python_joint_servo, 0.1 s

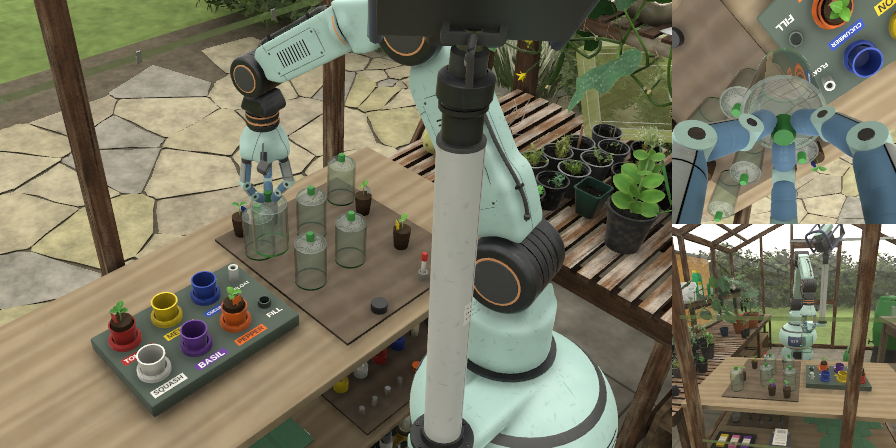R joints -10 21 100 -1 56 -10, 484 80 296, 0 -1 -100, 93 36 -1, 13, tips 0 -15 146, 13 7 146, -12 7 146. Torso joints 320. Base. Camera -423 753 1076, 58 -55 -60, -68 -73 1
arm.servo_j([-0.170, 0.365, 1.737, -0.024, 0.976, -0.181])
arm.gripper.move(0.013)
arm.move_thumb(0.000, -0.015, 0.146)
arm.move_index(0.013, 0.007, 0.146)
arm.move_middle(-0.012, 0.007, 0.146)
torso.move(0.320)
base.move(0.000, 0.000, 0.000)

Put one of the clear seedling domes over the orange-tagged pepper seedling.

arm.servo_j([-0.264, 0.389, 1.723, -0.017, 0.964, -0.105])
arm.gripper.move(0.000)
arm.move_thumb(0.000, -0.006, 0.142)
arm.move_index(0.001, 0.000, 0.140)
arm.move_middle(-0.001, 0.000, 0.140)
